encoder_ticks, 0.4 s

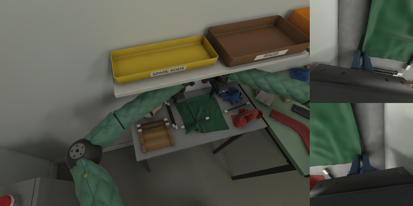R joints 90 43 -91 94 89 -89 -41, 845 -220 13, 0 0 -100, 100 3 0, 9. L joints 88 26 -88 90 88 -91 -25, 838 12 13, 0 0 -100, -100 -2 0, 9. Torso joints 449. Base. Camera 417 211 748, 52 -9 -85, -21 -98 -3
3069,2536,1018,3116,3064,1037,1585,9,3052,2341,1042,3067,3045,1018,1765,9,449,0,0,2048

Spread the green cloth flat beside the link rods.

3068,2536,1016,3115,3063,1038,1584,10,3051,2341,1040,3066,3044,1018,1765,9,449,0,0,2048
